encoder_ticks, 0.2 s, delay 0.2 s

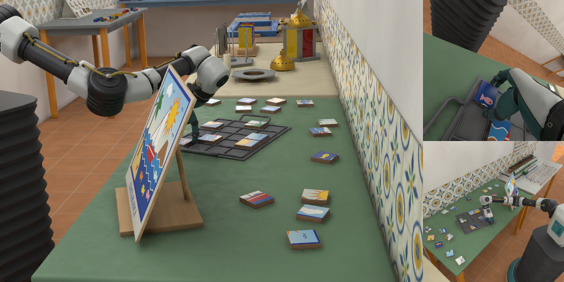R joints 21 59 80 95 -108 -95, 374 -488 824, -1 0 -100, -10 100 0, 64, tips 14 7 124, 24 86 125, 6 86 126, -10 42 59, -22 41 54. Torso joints 284. Base. Camera -897 -1533 1341, 76 57 -31, 58 -81 -4
2288,2722,2955,3125,820,971,64,14,7,124,24,86,125,6,86,126,-10,42,59,-22,41,54,284,0,0,2048

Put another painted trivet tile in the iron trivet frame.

2294,2752,2985,3167,827,1027,64,14,6,124,24,86,125,6,86,126,-10,41,64,-22,40,58,284,0,0,2048
